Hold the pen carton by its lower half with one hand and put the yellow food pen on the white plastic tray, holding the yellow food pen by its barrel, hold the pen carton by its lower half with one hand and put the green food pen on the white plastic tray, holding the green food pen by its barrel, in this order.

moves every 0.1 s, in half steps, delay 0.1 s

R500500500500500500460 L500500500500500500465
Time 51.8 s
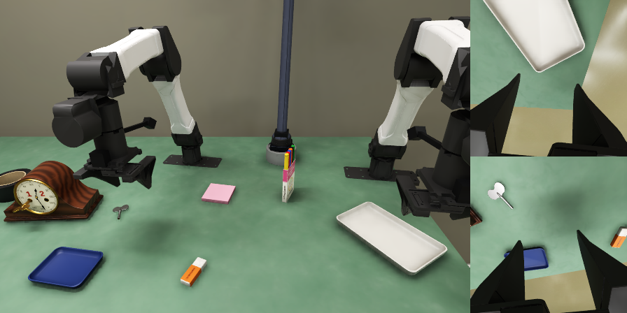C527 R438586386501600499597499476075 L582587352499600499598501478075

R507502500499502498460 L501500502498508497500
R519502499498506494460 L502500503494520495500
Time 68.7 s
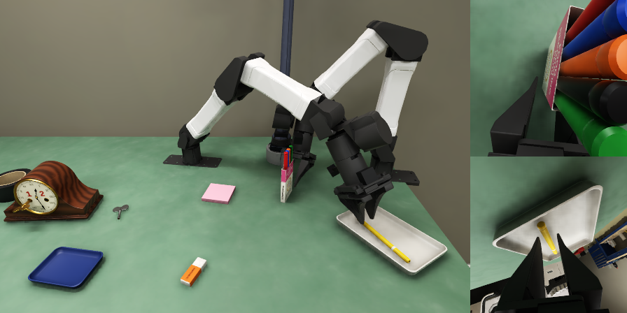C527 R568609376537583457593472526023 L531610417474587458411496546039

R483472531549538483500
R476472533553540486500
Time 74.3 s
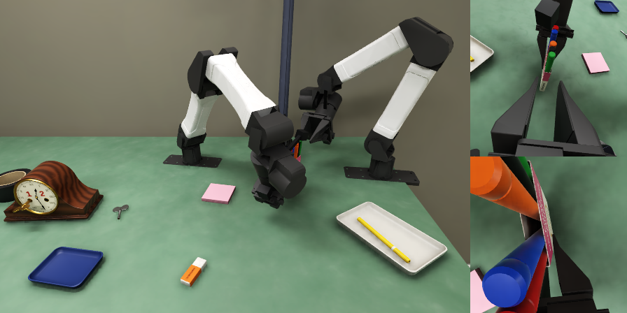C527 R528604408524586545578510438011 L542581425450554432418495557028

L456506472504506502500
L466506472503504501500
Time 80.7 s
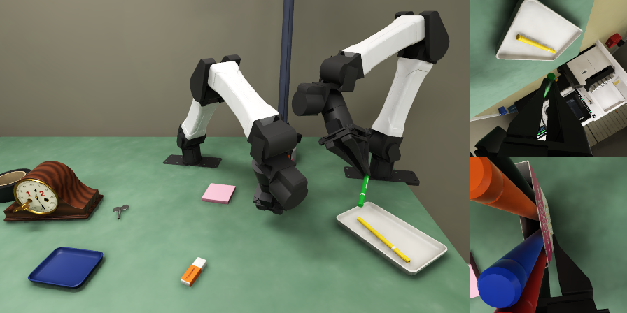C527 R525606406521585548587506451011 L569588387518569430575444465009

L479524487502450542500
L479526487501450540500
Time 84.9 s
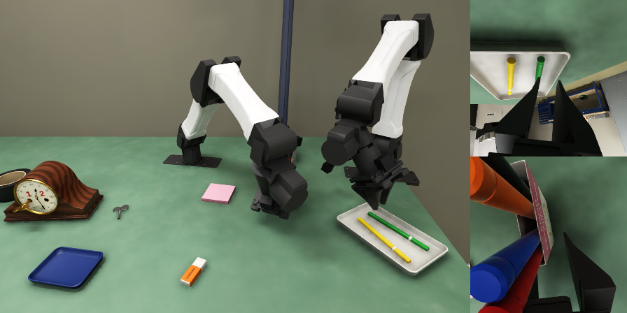C527 R525607405521585547586507449040 L580605386544582464585476547024

R471464447494540495500 L569434562504502495500
R460462448493544493500 L548452545503502498500
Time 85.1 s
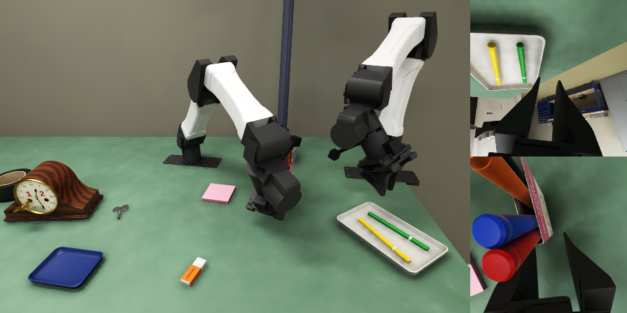C527 R524605402525585546582507443040 L586599391544582464585476548024

R449456450494548495500
R448452456498544497500 L518486516502500496500
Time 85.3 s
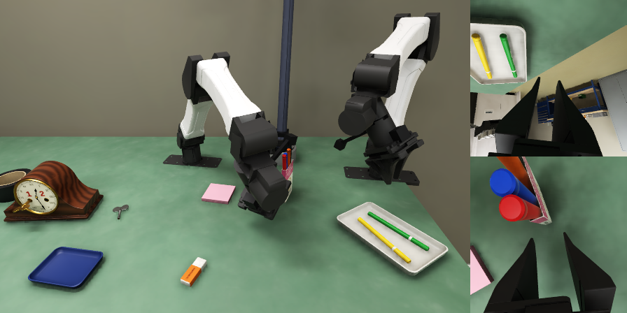C527 R520603398530586542576505435040 L589594394543582463585477548024

R453448459499538498500
R465456470500528500500
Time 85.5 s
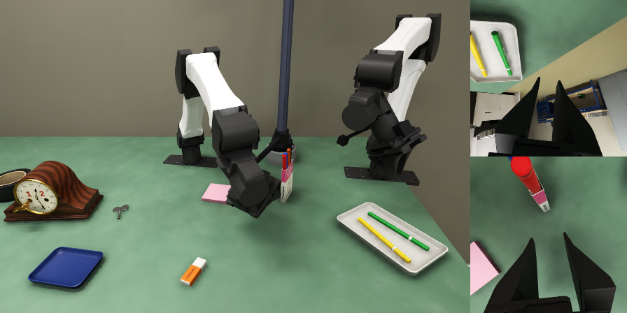C527 R516600395535586537568503427040 L591593396544582464585476547024

R481468486
hold
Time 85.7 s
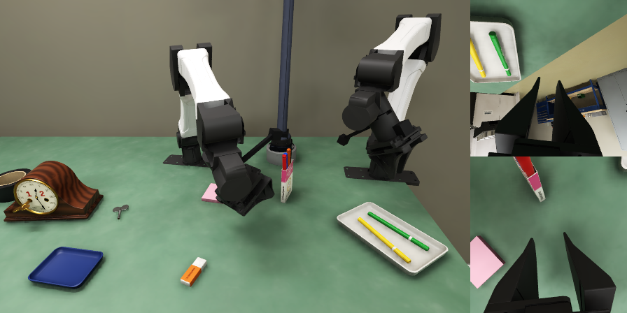C527 R512596391538586533562502422040 L591593396544582464585475547024

L502498499500500500500
hold
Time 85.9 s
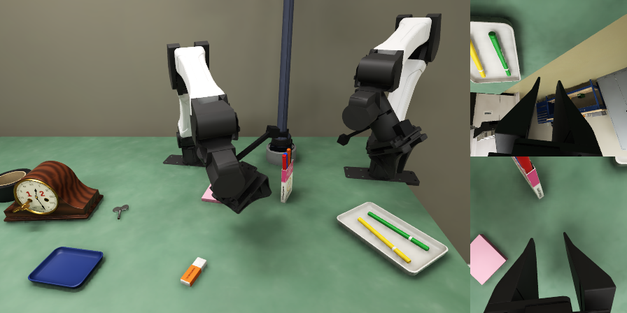C527 R511595391539587532560503420040 L591593396544582464585475547024

R503492501
hold
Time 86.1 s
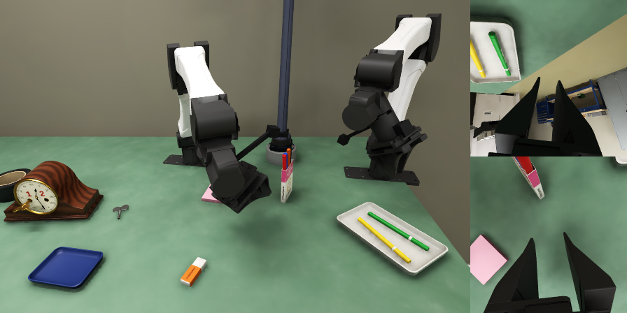C527 R511595391538586532560503420040 L592593396544582464584475547024

hold
hold
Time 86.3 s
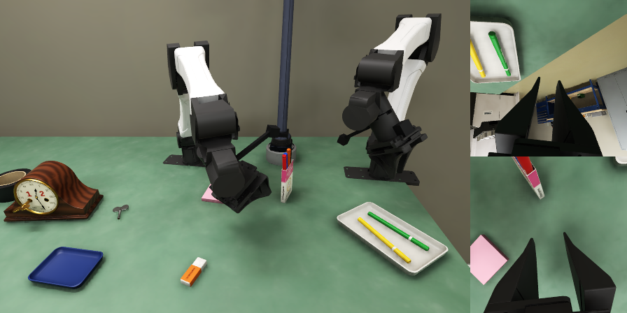C527 R511595391538586532560503420040 L592593396544582464584475547024

hold
hold
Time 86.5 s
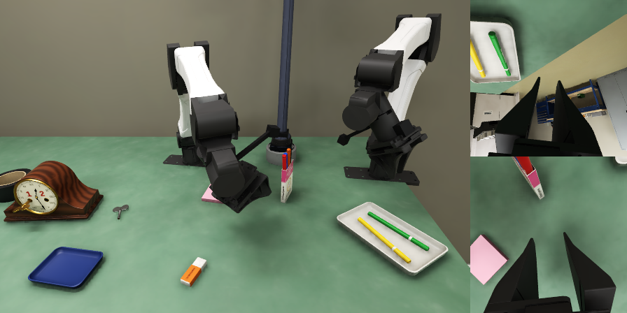C527 R511595391538586532560503420040 L592593396544582464584475547024

hold
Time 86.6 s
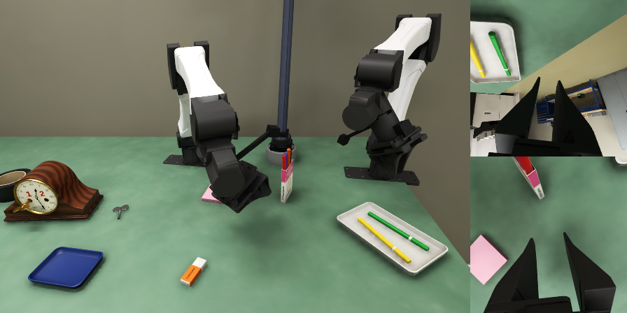C527 R511595391538586532560503420040 L592593396544582464584475547024

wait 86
L501498502
hold
hold
hold
hold
hold
hold
hold
hold
hold
hold
hold
hold
hold
hold
hold
hold
hold
hold
hold
hold
hold
hold
hold
hold
hold
hold
hold
hold
hold
hold
hold
hold
hold
hold
hold
hold
hold
hold
hold
hold
hold
hold
hold
hold
hold
hold
hold
hold
hold
hold
hold
hold
hold
hold
hold
hold
hold
done
